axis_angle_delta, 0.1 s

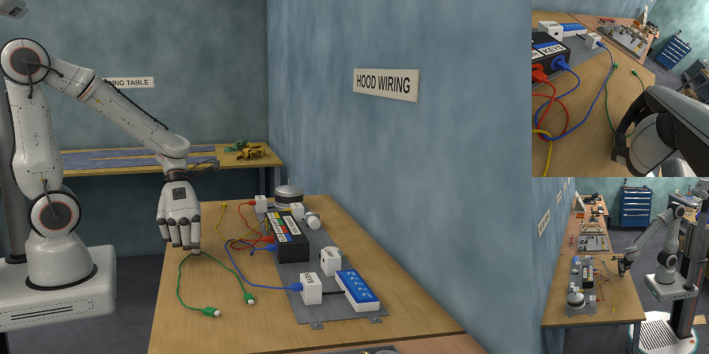R 395 -70 3, 8 -2 -100, -12 -99 1, 0, tips 24 58 155, 26 74 157, 10 64 89, -14 61 80, -31 59 73. Base. Camera 251 -1172 483, 29 93 -24, 95 -30 -2

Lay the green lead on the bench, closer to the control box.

position: 0.0 0.2 -0.1; rotation: 0.99 0.07 0.09 0.6; thumb: 0.3 1.9 -1.1; index: 0.4 -1.8 -1.2; middle: 0.0 0.0 0.0; ring: -0.1 0.1 0.0; little: 0.1 0.0 0.1
base: 0.0 0.0 0.0
